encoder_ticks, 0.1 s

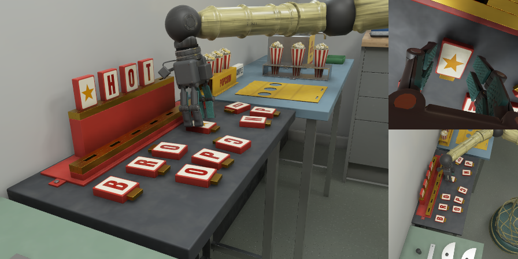R joints 82 13 94 79 90 96 55, 773 114 36, -17 -3 -98, 18 -98 -1, 61. Torso joints 603. Camera 254 782 320, 59 -73 -35, -78 -62 -2
2982,2194,3120,2944,3076,3144,2679,61,603

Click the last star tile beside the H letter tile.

2976,2193,3114,2940,3071,3136,2676,61,604
